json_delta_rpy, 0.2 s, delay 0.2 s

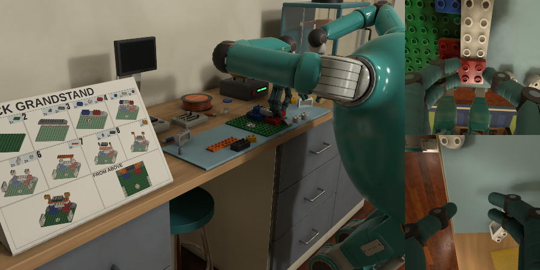R 387 -228 72, 0 -1 -100, 100 1 0, 39, tips 0 -28 145, 12 27 146, -12 27 147. L 402 -29 64, 1 0 -100, 1 -100 0, 25, tips 0 21 145, 12 -22 146, -12 -22 146. Base. Camera -319 1129 494, 65 -67 -37, -72 -70 0

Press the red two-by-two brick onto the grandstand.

{"left": {"position": {"x": 0.9, "y": -1.6, "z": -0.9}, "grip": 0.08}}
